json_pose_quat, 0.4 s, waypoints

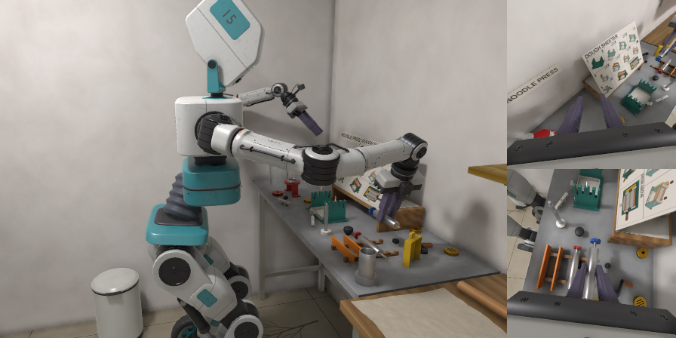R 568 -255 107, -2 37 -93, 100 10 1, 23. L 533 314 293, 60 -37 -71, -52 -85 0, 40. Base. Camera 0 -1262 536, 15 96 -24, 99 -15 -1
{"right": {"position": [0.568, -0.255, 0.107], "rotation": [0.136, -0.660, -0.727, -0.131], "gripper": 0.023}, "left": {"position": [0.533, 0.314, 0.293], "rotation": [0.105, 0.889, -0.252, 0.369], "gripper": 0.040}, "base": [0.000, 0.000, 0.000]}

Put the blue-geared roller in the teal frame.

{"right": {"position": [0.553, -0.190, 0.147], "rotation": [0.095, -0.649, -0.733, -0.179], "gripper": 0.000}}
